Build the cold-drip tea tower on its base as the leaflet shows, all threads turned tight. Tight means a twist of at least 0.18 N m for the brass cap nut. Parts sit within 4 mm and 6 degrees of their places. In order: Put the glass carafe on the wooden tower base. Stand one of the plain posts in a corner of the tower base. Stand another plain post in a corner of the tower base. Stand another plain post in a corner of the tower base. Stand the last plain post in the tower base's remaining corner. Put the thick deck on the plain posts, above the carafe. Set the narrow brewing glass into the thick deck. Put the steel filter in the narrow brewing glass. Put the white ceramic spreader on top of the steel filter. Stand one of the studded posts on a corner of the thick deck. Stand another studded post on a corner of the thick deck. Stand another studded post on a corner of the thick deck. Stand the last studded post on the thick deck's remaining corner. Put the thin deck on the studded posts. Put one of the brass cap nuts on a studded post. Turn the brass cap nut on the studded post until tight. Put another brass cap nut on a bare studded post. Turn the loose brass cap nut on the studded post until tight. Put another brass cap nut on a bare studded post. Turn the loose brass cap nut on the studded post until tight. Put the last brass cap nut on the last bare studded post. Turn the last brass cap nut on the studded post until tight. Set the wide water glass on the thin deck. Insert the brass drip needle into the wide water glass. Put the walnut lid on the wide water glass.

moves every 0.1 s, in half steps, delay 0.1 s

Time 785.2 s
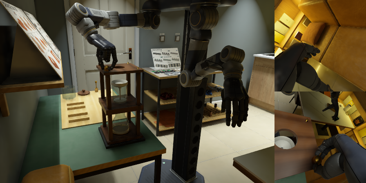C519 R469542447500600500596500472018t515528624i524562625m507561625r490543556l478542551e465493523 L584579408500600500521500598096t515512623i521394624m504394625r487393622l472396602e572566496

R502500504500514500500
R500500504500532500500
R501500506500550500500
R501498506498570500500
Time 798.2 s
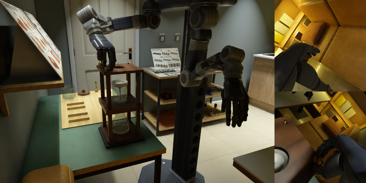C519 R469542448500600500566500425019t515529624i524563626m506563625r490540566l479539559e454500541 L584579408500600500521500598096t515512623i521394624m504394625r487393622l472396602e573566496

R502496502500564500500t502516496i499493498m500493497r500500497
R502496500500578500500r500500497l501501498e483466537
R502496500500582500500t502516495l501500498
R502496500500582500500t503519494i498491497m499492497r500500497l500500498
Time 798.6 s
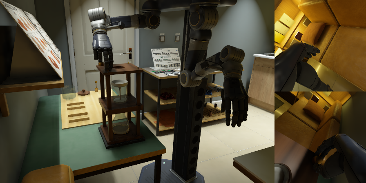C519 R469542448500600501524501403018t514530624i524563625m507563625r490540562l479540556e451497548 L584579408500600500521500598096t515512623i521394624m504394625r487393622l472396602e573566496

R502496500498580500500t504522493i498490497m499490496l500500498e503464492
R502494500498580500500r500501497l500500498
R502494502500582500500t504523492i498489496m500489495l500501498
R502496502500592500500i498488496r500501498l500501498e527468442
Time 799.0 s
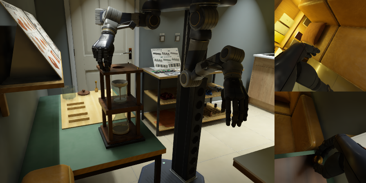C519 R469542448500600500464500407017t514530624i524563625m506563625r490541558l479540553e451488548 L584579408500600500521500598096t515512623i521394624m504394625r487393622l472396602e573566496

R504496502500602500500
R504496502500606502500r499501498l500501499
R504498502500608502500e560498409
R502498502502608500500
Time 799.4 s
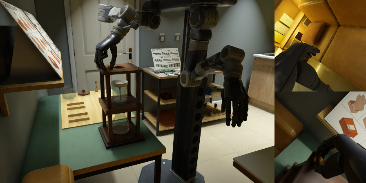C519 R469542448500600500410500457017t514530624i524563625m506563625r490542556l478541551e458484533 L584579408500600500521500598096t515512623i521394624m504394625r487393622l472396602e573566496

R502498504502608500500e574516416
R502498504502602500500
R502498504502592500500
R502498504502562500500
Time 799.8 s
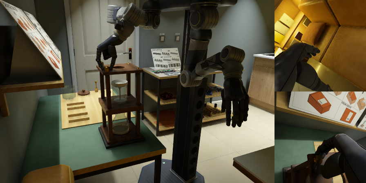C519 R469542447500600500406500533017t514530624i524563625m506563625r490542556l478542551e473487516 L584579407500600500521500598096t515512623i521394624m504394625r487393622l472396602e573566496

R501498506500526500500
R501498506
hold
hold
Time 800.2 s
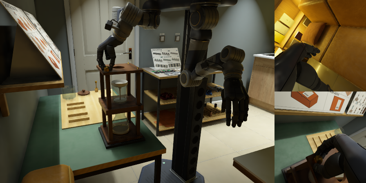C519 R469542448500600500414500551017t514530624i524563625m506563625r490542556l478542551e480489511 L584579408500600500521500598096t515512623i521394624m504394625r487393622l472396602e573566496

hold
hold
R500498504e502494498
R497498506e500492500
hold
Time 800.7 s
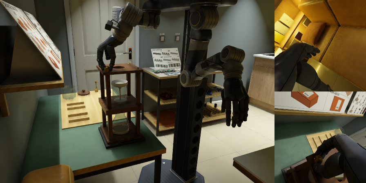C519 R469542448500600500414499551017t514530624i524563625m506563625r490542556l478542551e480488510 L584579408500600500521500598096t515512623i521394624m504394625r487393622l472396602e573566496

hold
R500498504500498500500t505520493i498489496m499490496r500501500
R502496504500494500500t502509498i499495499m500495499
R502494504500486500500t500499500i500501500m500501500r500499500
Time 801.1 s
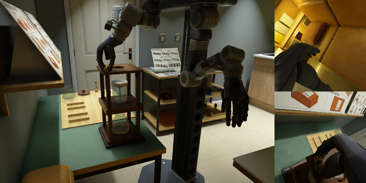C519 R469542448500600500414500550017t514530624i524563625m506563625r490542556l478542551e480488511 L584579408500600500521500598096t515512623i521394624m504394625r487393622l472396602e573566496

R503490506500474500500t499498500i500502500m500502500r500499500
R503490506500444500500t499498500i500503500m500503500
R504494504500414500500t500497500i500504500m500504500e437480557
R502498504500402498500t500495500i500505500m500506500r500499502l500499502
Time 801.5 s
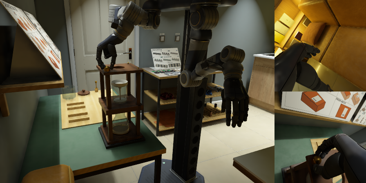C519 R469541448500600501404499528022t514528624i524565626m506565625r490542556l478542551e474486515 L584579407500600500521500598096t515512623i521394624m504394625r487393622l472396602e573566496

R500498504500400498500t501496500i500504500r500499506l501497503e435482577
R500498502500400498500l501498505
R500498500500400500500t501499500l500499503
R500500500498398498500r500500502l500500502e453512580
